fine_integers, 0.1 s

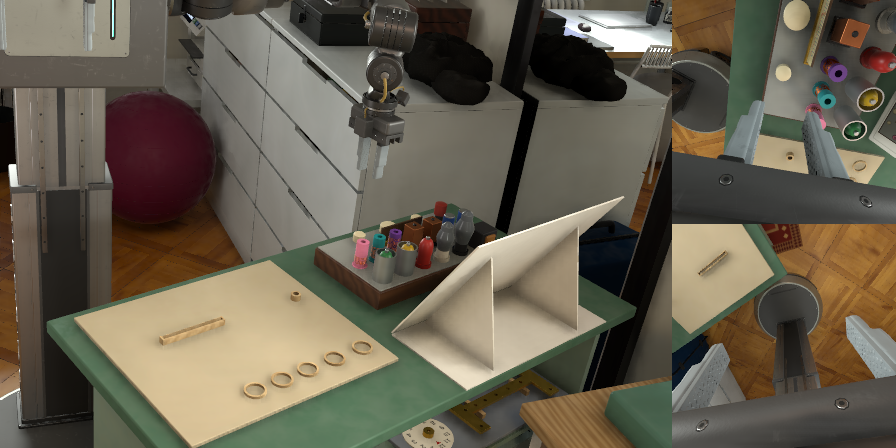R 383 -53 509, 0 0 -100, 0 -100 0, 110. L 247 571 216, 0 0 -100, 94 34 0, 37. Base. Camera 1734 -133 925, -82 36 -46, 34 93 12
38277,-5297,50890,31408,2,-6,11000,24692,57142,21615,17994,25721,38,3658,0,0,0

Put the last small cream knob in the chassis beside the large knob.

38290,-5315,50870,31420,5,-5,11000,24713,57170,24692,18016,25766,-47,3658,0,6,2
